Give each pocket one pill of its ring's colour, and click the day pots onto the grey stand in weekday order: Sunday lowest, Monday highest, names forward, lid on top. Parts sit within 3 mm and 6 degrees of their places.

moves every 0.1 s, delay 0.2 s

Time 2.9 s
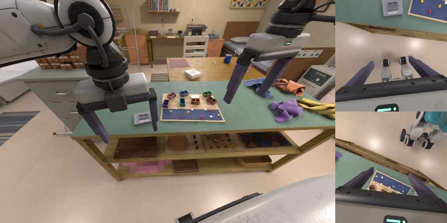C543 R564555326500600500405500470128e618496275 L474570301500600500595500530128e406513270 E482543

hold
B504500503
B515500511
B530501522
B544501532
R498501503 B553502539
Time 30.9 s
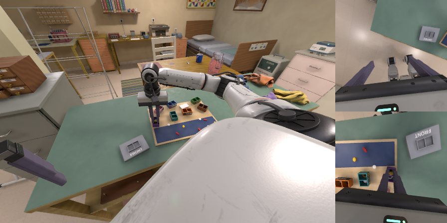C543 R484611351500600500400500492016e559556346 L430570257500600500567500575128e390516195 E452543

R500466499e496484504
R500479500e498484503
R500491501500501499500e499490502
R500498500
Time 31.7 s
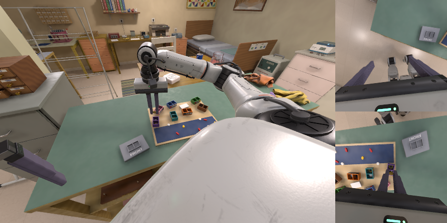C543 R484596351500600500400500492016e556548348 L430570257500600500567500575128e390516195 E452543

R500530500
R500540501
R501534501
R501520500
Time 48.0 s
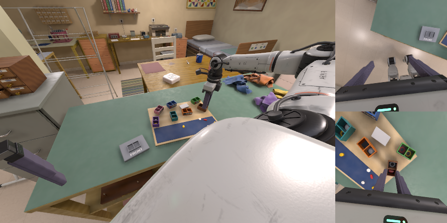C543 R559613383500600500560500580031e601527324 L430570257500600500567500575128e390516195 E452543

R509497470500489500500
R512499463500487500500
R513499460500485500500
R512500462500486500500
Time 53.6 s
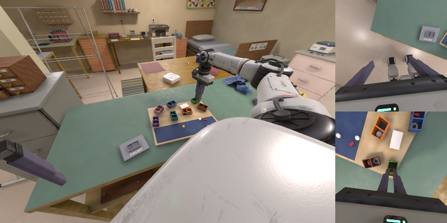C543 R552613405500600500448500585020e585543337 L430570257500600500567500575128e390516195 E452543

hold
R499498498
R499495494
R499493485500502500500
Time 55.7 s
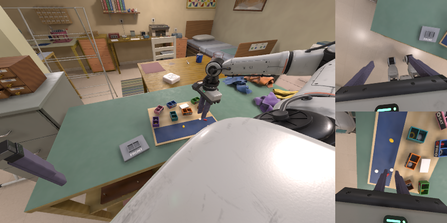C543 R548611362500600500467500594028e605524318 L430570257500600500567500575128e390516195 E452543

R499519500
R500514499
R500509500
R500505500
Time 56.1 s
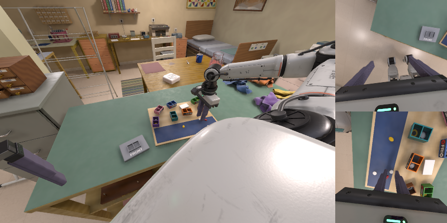C543 R548618362500600500467500594028e604525320 L430570257500600500567500575128e390516195 E452543

hold
hold
R500499500500500500484
hold
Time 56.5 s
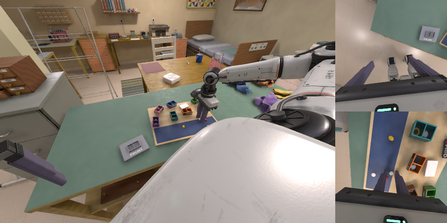C543 R548621362500600500467500594028e604525320 L430570257500600500567500575128e390516195 E452543

hold
R500500500
R500499500
R500494500
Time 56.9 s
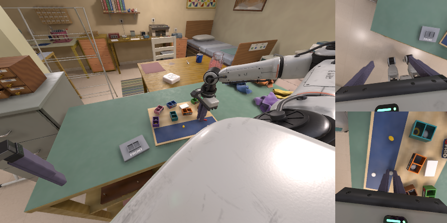C543 R548620362500600500467500594014e604525320 L430570257500600500567500575128e390516195 E452543

R499487500500500500497
R496480503500501500500
R492477507500502500500
R481484517500503500500
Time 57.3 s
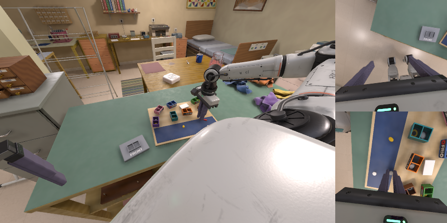C543 R548616362500600500467500594014e604524320 L430570257500600500567500575128e390516195 E452543

R470494526500505500500
R462499532500507500500
R458500535500507500500
R457500537500507500500
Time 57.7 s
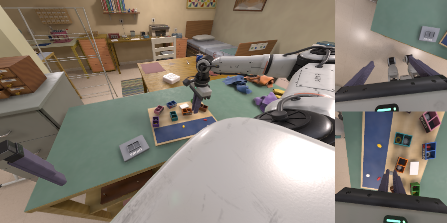C543 R538611371500600500473500596014e600530326 L430570257500600500567500575128e390516195 E452543

R458501537501507500500
R461502534501507500500e454521522
R465502530501506500500
R476504521502504500500
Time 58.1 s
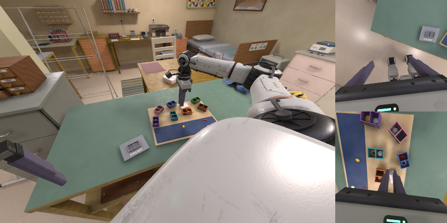C543 R521611385500600499482501598014e581545340 L430570257500600500567500575128e390516195 E452543

R488507511
R497505505
R500502502501500500500
hold
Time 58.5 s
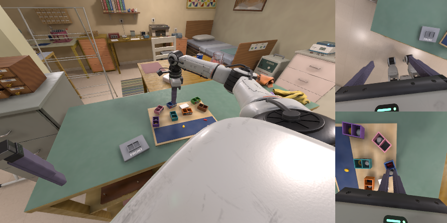C543 R510613394500600499489501599014e567550345 L430570257500600500567500575128e390516195 E452543

hold
R500500500500500500512
hold
hold
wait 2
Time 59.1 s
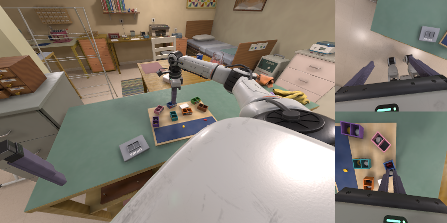C543 R510613395500600500489500599014e567550345 L430570257500600500567500575128e390516195 E452543

hold
R500499500
R501497496500501500500
R503494490
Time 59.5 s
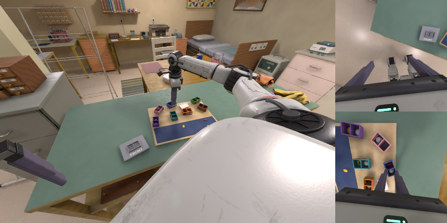C543 R510613395500600500489500599026e567550345 L430570257500600500567500575128e390516195 E452543

R507495477500503500503
R510497463500505500500
R513498454500506500500
R514499449499507500500
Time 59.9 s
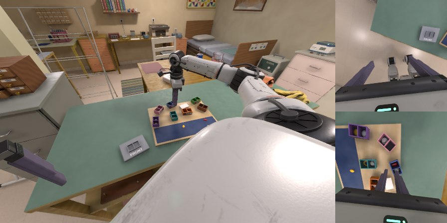C543 R512611387500600500492500600026e571548344 L430570257500600500567500575128e390516195 E452543

R514500448499507500500
R514500448499507500500
R513500451499507500500
R512500457499506500500
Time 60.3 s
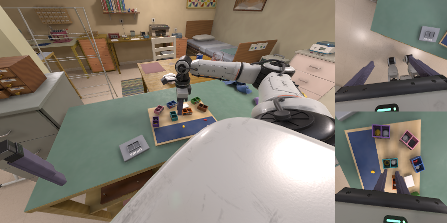C543 R518611365500600501502499600029e586542337 L430570257500600500567500575128e390516195 E452543

R508501471499504500500
R504501484
R502500494499501500500
hold
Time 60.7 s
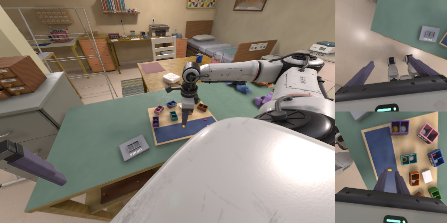C543 R522611350500600501509499600029e594535331 L430570257500600500567500575128e390516195 E452543

hold
hold
R499500500
R499501500
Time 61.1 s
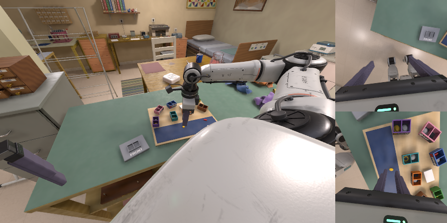C543 R523611349500600500510500599029e595534330 L430570257500600500567500575128e390516195 E452543

R500506500
R500513500
R500517500
R500519500
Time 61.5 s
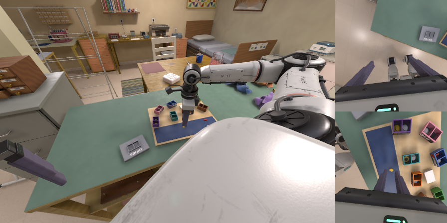C543 R523613349500600500510500599029e595535331 L430570257500600500567500575128e390516195 E452543

R500515500
R500509500500500500485
R500505500
hold
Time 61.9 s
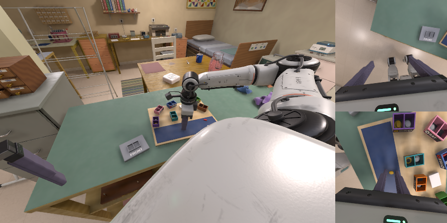C543 R523620349500600500510500599029e594536331 L430570257500600500567500575128e390516195 E452543

hold
hold
hold
R500498501500501500500
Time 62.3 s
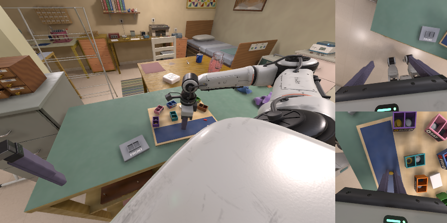C543 R522621349500600500510500599016e594536332 L430570257500600500567500575128e390516195 E452543

R499493502500503500497
R497487503500508500500
R494480507500518500500
R490477511499528500500
R488484514500535500500
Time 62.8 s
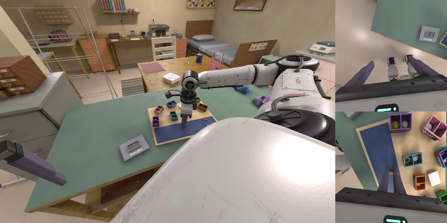C543 R522618349500600500514500599016e594536332 L430570257500600500567500575128e390516195 E452543

R487494515500539500500
R486499516500540500500
R486500516500540500500
R487502515500537500500
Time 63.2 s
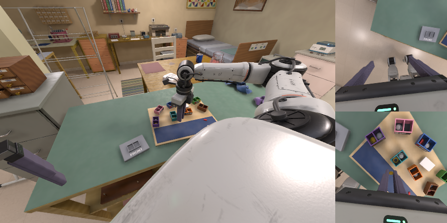C543 R517611355500600500562500579016e589540335 L430570257500600500567500575128e390516195 E452543

R489505513501533500500
R493506509501522500500e493503504
R496505504500511500500
R498503502500505500500
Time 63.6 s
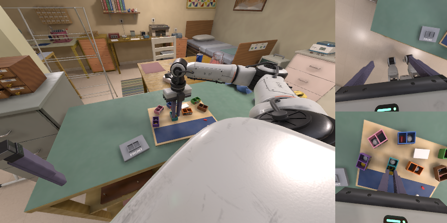C543 R511612362500600500594500533016e583545339 L430570257500600500567500575128e390516195 E452543

hold
hold
hold
R500500500500500500512
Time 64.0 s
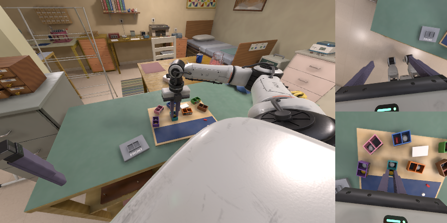C543 R510613363500600500597500523016e582545339 L430570257500600500567500575128e390516195 E452543

hold
hold
hold
R502498499
R506495498500499500500
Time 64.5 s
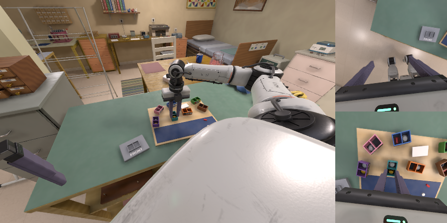C543 R510613363500600500597500523028e582545339 L430570257500600500567500575128e390516195 E452543

R517493495
R531495491500498500500
R543498487500497500500
R550500485500497500500
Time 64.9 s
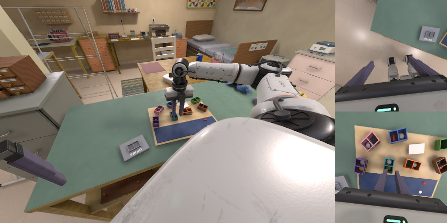C543 R516611361500600500597500524028e585543338 L430570257500600500567500575128e390516195 E452543

R552500484500497500500
R552499484500496500500
R550500485500496500500e525468459
R547500487499497500500
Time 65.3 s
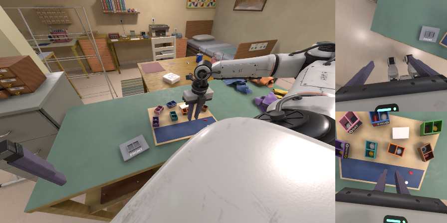C543 R537611354500600501596500529028e601527324 L430570257500600500567500575128e390516195 E452543

R536500490499498500500
R522500494 L500500500
R510500497
hold
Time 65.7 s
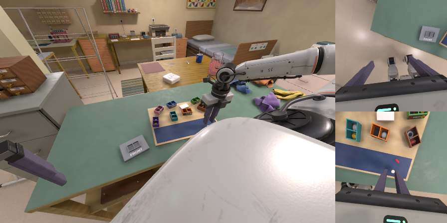C543 R555611349499600500594501533028e610515307 L430570257500600500567500575128e390516195 E452543

hold
hold
hold
R500506500
R500513500
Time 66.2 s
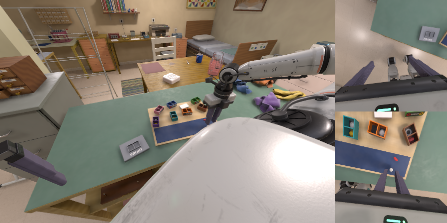C543 R557611349500600500594500533028e611514305 L430570257500600500567500575128e390516195 E452543

R500517500
R501518500
R500515500
R500510500500500500484
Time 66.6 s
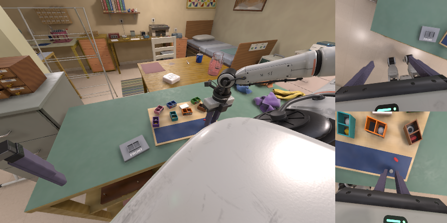C543 R557616349500600500594500533028e610515307 L430570257500600500567500575128e390516195 E452543

R500504500
R500501500
hold
hold
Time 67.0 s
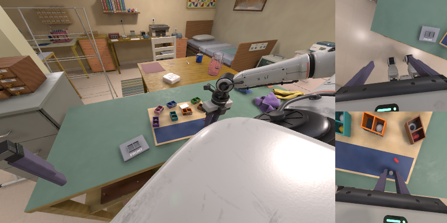C543 R557621349500600500594500533028e609516309 L430570257500600500567500575128e390516195 E452543

hold
R500499501500500500497
R499494505500501500500
R499487511500503500500
R498480526500507500500
R497476541500511500500
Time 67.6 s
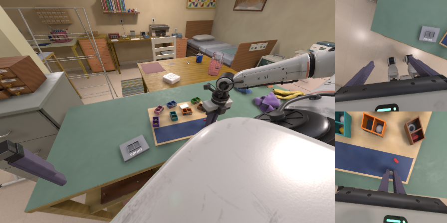C543 R557620350500600500595500532014e609516309 L430570257500600500567500575128e390516195 E452543

R496484551500514499500
R495494556500516499500
R495500553500516500500
R496503547501513500500
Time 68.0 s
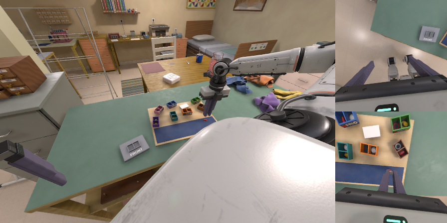C543 R556611366500600500598500517014e606520316 L430570257500600500567500575128e390516195 E452543

R498506532502509500500
R499508517501505499500
R500505507
hold
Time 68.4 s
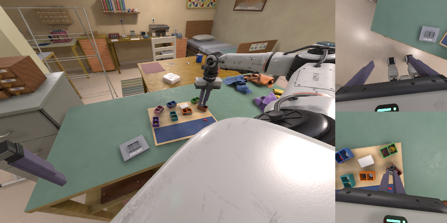C543 R554612384499600499600501499014e599530327 L430570257500600500567500575128e390516195 E452543

R500500500501500500500
hold
R500500500500500500512
hold
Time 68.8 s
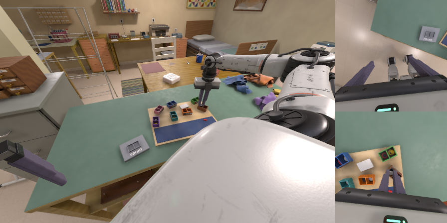C543 R554613387500600500600500496014e598532328 L430570257500600500567500575128e390516195 E452543

R500500500
hold
hold
hold
R500500500500500500505
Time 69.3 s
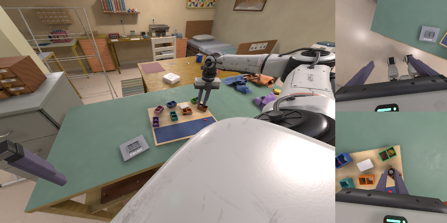C543 R554613387500600500600500496026e598532328 L430570257500600500567500575128e390516195 E452543

R500497497500501500500
R501494493500502500500
R501494482500505500500
R502497472500508500500e514486483
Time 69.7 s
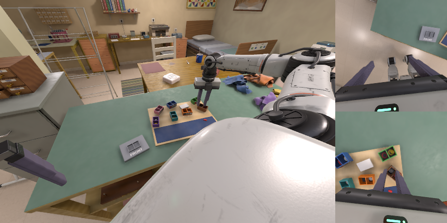C543 R554613386500600500600500495031e598531328 L430570257500600500567500575128e390516195 E452543

R503499465500510500500e516484479
R503499463500511500500e515483478
R502500464500510500500
R502500468500509501500
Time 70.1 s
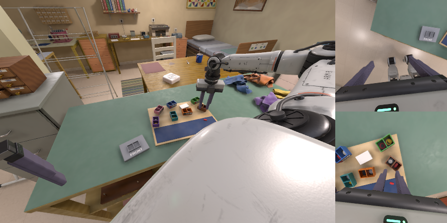C543 R555611375500600500599500485031e603525321 L430570257500600500567500575128e390516195 E452543

R502500478499506501500
R501500489499503500500
R500501496
hold
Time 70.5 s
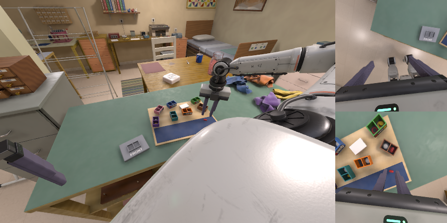C543 R556611362500600501596500472031e607519313 L430570257500600500567500575128e390516195 E452543

hold
R500506500
R500513500
R500518500
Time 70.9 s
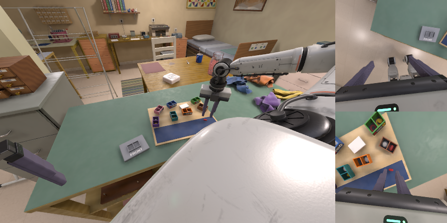C543 R556611361500600500596500471031e607518313 L430570257500600500567500575128e390516195 E452543

R500518500
R500514500
R500509500500500500486
R500505500
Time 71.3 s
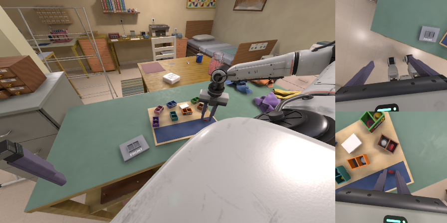C543 R556619361500600500596500471031e606520315 L430570257500600500567500575128e390516195 E452543

hold
hold
hold
hold
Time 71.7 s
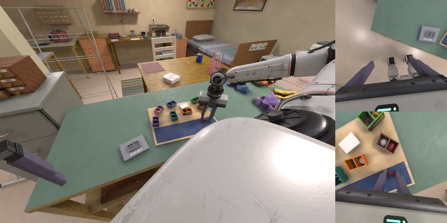C543 R556621361500600500596500471022e606520316 L430570257500600500567500575128e390516195 E452543

R500499501
R499494505500503500500
R497487512500506500500
R493480528500514500500
R490476544500522500500
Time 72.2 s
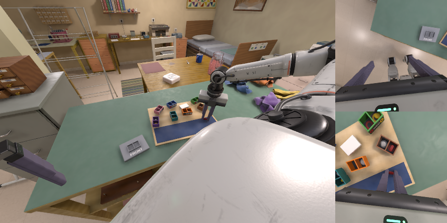C543 R555619363500600500595500468019e606520316 L430570257500600500567500575128e390516195 E452543

R487484554500528500500
R486494558500530500500
R487501556500529500500
R488503550501525500500
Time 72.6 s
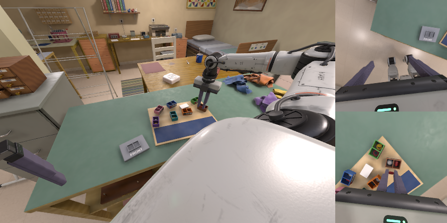C543 R551611379500600500581500442019e600528325 L430570257500600500567500575128e390516195 E452543

R492506534501517499500
R496508518501509499500
R499505508502504499500
hold
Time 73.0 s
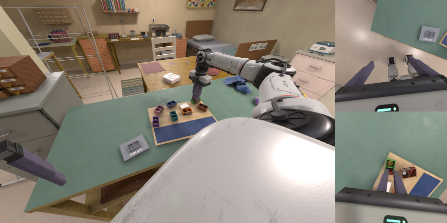C543 R546612400499600498554499416019e587542337 L431570257500600500567500575128e390516195 E452543

hold
R500500500500500500512
hold
hold
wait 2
